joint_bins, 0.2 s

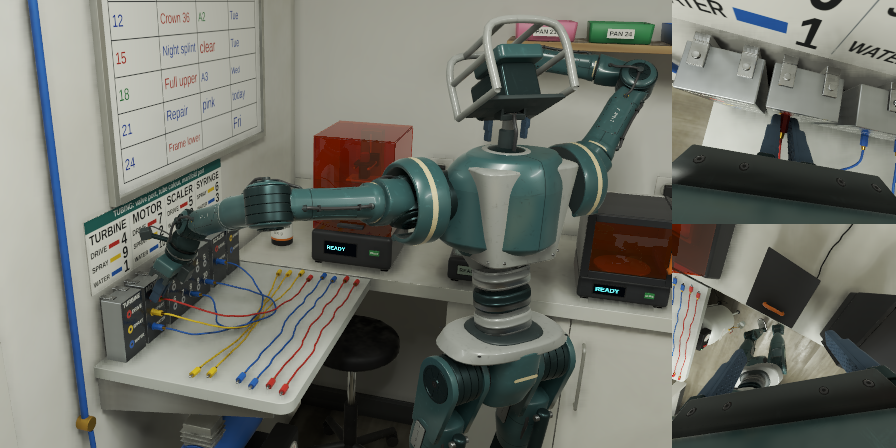R joints -12 133 44 109 139 -96 44, 332 -252 428, 0 0 -100, 0 -100 0, 110. L joints 46 102 -70 90 75 -46 49, 356 689 117, 32 37 -87, 74 -67 -1, 12. Torso joints 499. Base. Camera -1063 913 773, 85 -41 -33, -42 -91 2

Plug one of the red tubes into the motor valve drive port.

130 126 127 129 127 127 128 255 127 136 126 142 123 130 139 0 128 128 128 128
